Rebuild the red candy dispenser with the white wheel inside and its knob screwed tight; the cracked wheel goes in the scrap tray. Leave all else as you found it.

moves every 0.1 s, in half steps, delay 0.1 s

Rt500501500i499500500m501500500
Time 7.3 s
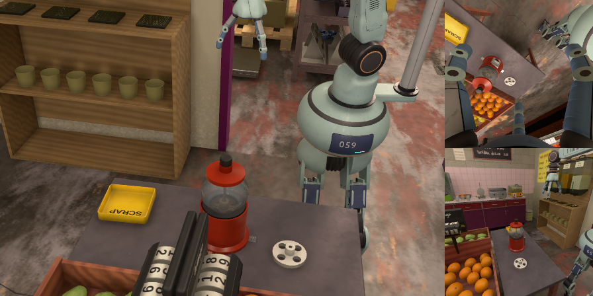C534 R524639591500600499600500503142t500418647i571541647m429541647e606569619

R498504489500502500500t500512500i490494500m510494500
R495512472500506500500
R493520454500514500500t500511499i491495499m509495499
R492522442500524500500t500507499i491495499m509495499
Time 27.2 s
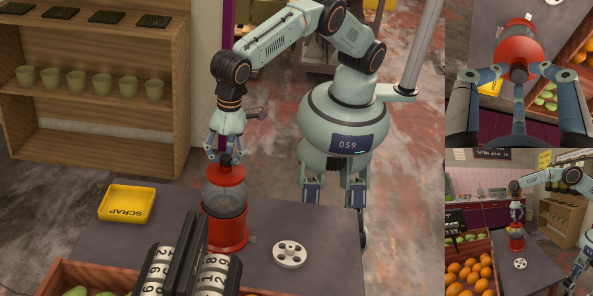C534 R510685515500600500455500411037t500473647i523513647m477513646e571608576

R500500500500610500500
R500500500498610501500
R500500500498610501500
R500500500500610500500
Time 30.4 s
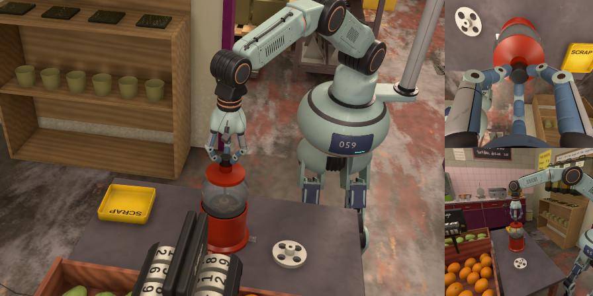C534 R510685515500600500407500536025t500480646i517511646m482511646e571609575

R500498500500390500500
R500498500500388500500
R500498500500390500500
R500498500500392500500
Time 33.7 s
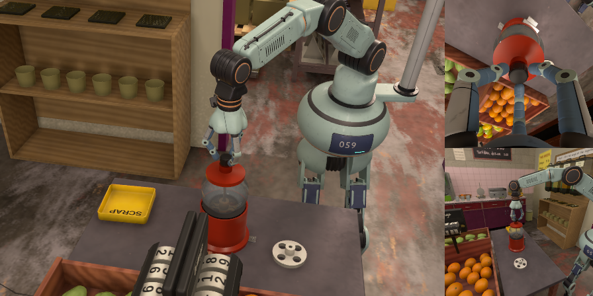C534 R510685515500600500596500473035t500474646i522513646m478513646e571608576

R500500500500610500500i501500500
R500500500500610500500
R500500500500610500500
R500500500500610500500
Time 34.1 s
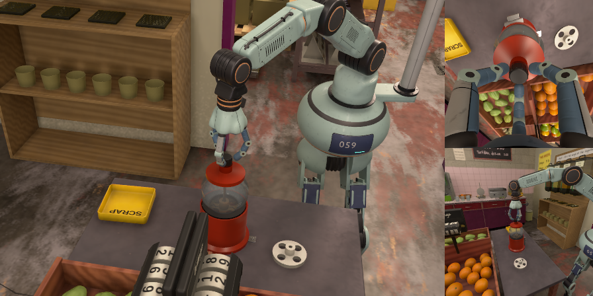C534 R510685515500600500545500411036t500474646i523513646m477514647e571608576

R500500500500610500500
R500500500500610500500
R500500500500610500500
R500500500500610500500
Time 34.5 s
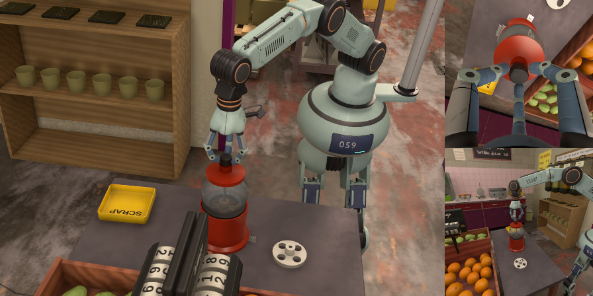C534 R510685515500600500464500407036t500474646i523513646m477514647e571608576

R500500500500610500500
R500500500500610500500
R500500500498610501500
R500500500499610503500
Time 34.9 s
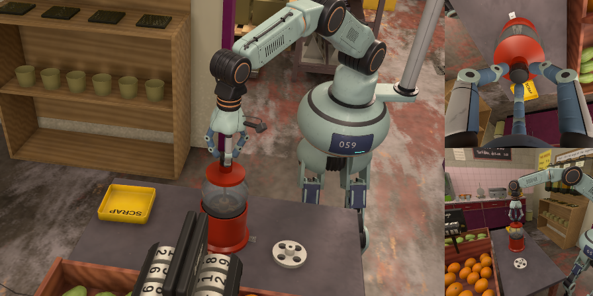C534 R510685515500600500407500463036t500474646i523513646m477514647e571608576

R500500500500612500500
R500500500500608500500
R500500500500608500500
R500500500500608500500
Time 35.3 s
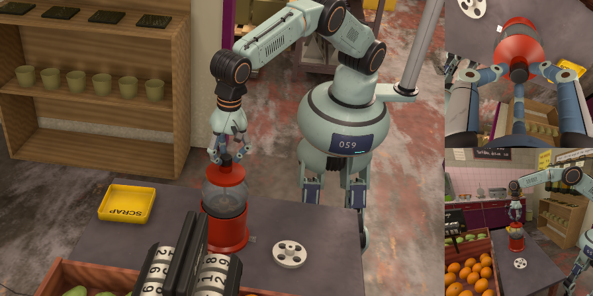C534 R510685515500600500410500543036t500474646i523513646m477514647e571608576

R500500500498610501500
R500500500498612501500
R500500500500612500500
R500500500500610500500
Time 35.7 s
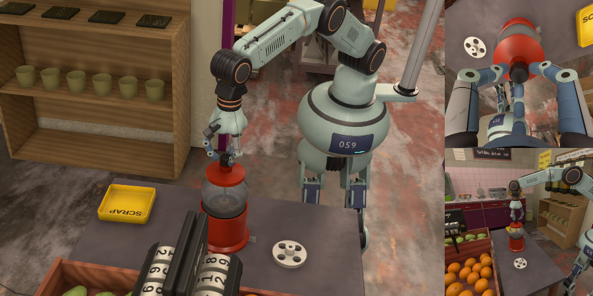C534 R510685515500600500471500596036t500474646i523513646m477514647e571608576

R500500500500610500500
R500498500500608500500
R500500500500602500500
R500500500501564502500
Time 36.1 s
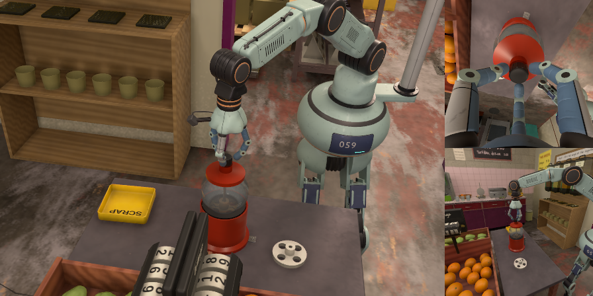C534 R510685515500600500550500587036t500474646i523513646m477514647e571608576

R500500500501522502500
R500500500500504500500
R500500500
R500500500500498500500t500504500i496498500m504497500
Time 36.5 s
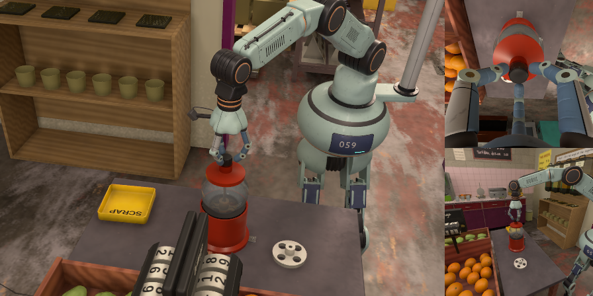C534 R510685515500600500558500581036t500474646i523513646m477514647e571608576

R500500500500494500500
R500500500500486500500t500504500m504497500
R500500500500476500500i496498500m504497500
R500500500500464500500t500499500i496498500m502499500
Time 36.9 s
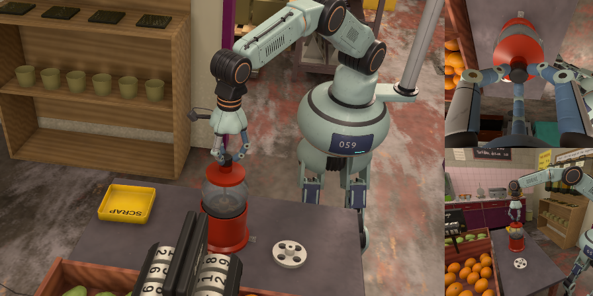C534 R510685515500600500549500587028t500477647i519512647m481511647e571608576

R500500500500440500500t500501500i499499500
R500502500500418500500t500506498i494496497m508496496
R500502500500402500500t500512495i488492493m514493493
R500500500500394500500t500514494i484490491m517491491
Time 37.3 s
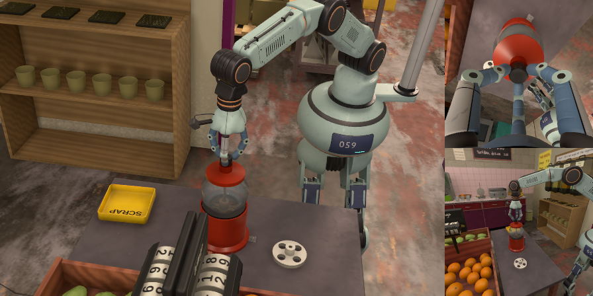C534 R510685515500600500494500600026t500478646i518511646m482510646e571608576

R500500500502390499500
R500500500502390499500t500512495
R500500500500390500500i485490492
R500498500500388500500
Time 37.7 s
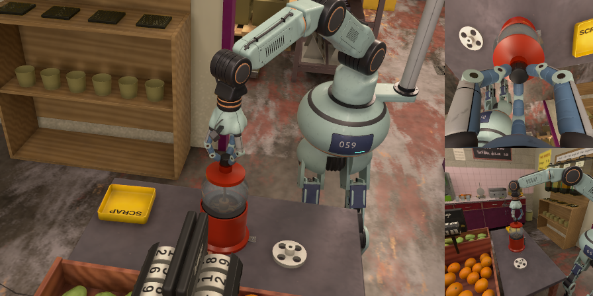C534 R510685515500600500422500563025t500479646i518511646m482509646e571608576

R500498500500390500500
R500500500502392499500
R500500500502392499500
R500500500499390498500
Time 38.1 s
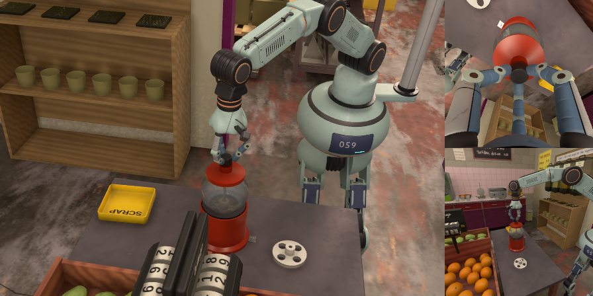C534 R510685515500600500401500486025t500479646i518511646m482509646e571608576

R500498500499390498500
R502498499500392500500
R502500499501390502500
R501500502502390499500
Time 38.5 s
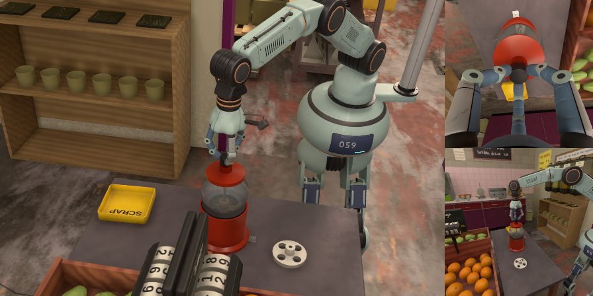C534 R510685515500600500444500417025t500479646i518511646m482509646e571608576

R501498502502388499500
R500500500500390500500
R500500500500390500500
R500500500500390500500
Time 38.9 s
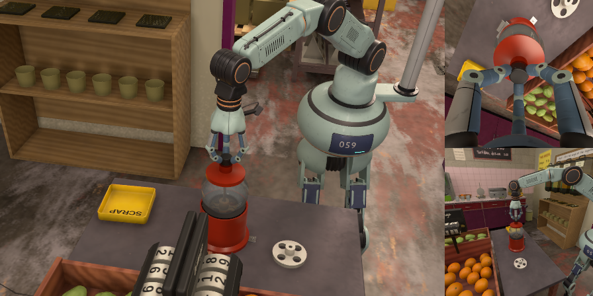C534 R510685515500600500523500403025t500479646i518511646m482510646e571608576

R500500500500390500500
R500498500500392500500
R500498500500390500500
R500498500500390500500
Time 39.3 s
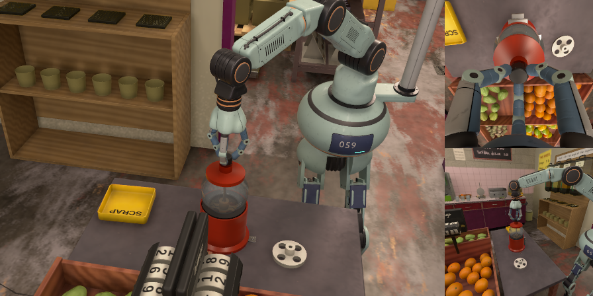C534 R510685515500600499588499452025t500479646i518511646m482510646e571608576

R500498500500390500500
R501498502501390502500
R501498502501390502500
R500498500502398499500
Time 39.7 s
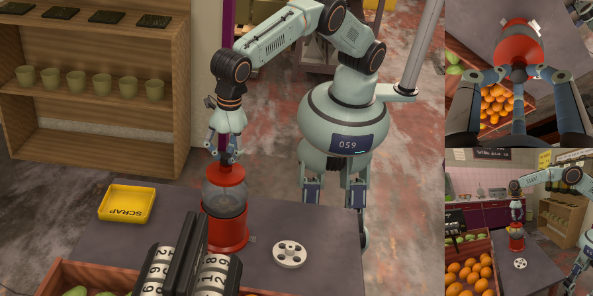C534 R510684515500600500595500532025t500479646i518510646m482510646e571608576

R500500500502436499500
R500500500500478500500
R500500500
hold
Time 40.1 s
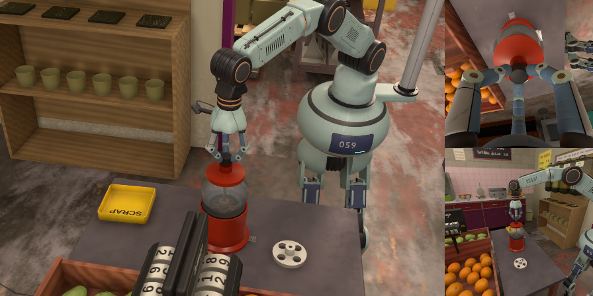C534 R510684515500600500582500558025t500479646i518510646m482510646e571608576

R500498500
R500482500
R501466502
R511462509500502500500
R525466519500504500500
